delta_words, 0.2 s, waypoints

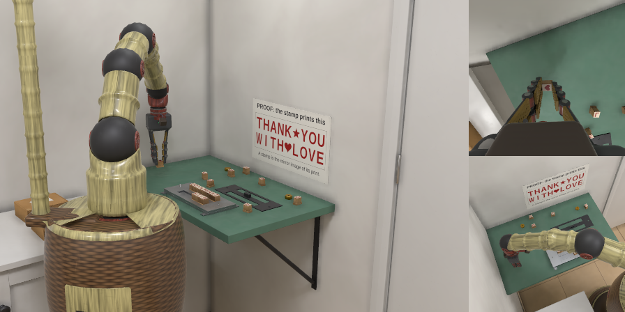R -288 656 2233, 0 100 0, 93 0 37, 21. Camera 723, 0 28 96, 100 -1 0

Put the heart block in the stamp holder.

R right 19 up 15 near 37 ccw 2 close 11
